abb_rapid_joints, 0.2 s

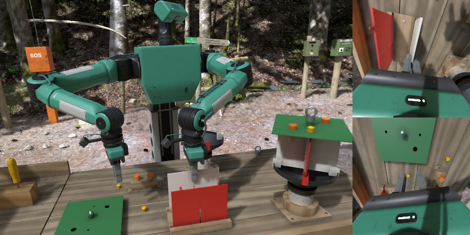R joints 80 59 -95 101 -98 78 -53, 574 -349 932, 0 1 -100, -99 -11 0, 29. L joints 86 -5 -105 54 95 -76 140, 676 -101 930, 0 1 -100, -99 15 0, 4. Torso joints 701. Base. Camera 1353 -361 1368, -91 28 -29, 30 95 -4
T_ROB_R: MoveAbsJ [80.5,58.6,-94.8,100.9,-97.5,77.9,-53.1], vmax, fine, tool0;
T_ROB_R: g_MoveTo 29.2;
T_ROB_L: MoveAbsJ [86.4,-4.9,-105.3,54.0,95.5,-75.7,140.2], vmax, fine, tool0;
T_ROB_L: g_MoveTo 3.6;
Set_torso [700.8];
Set_base [0.0,0.0,0.0];

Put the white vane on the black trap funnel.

T_ROB_R: MoveAbsJ [80.5,58.6,-94.8,101.0,-97.6,77.9,-53.0], vmax, fine, tool0;
T_ROB_L: MoveAbsJ [90.2,-3.1,-104.8,58.2,97.5,-77.4,142.0], vmax, fine, tool0;
T_ROB_L: g_MoveTo 0.5;
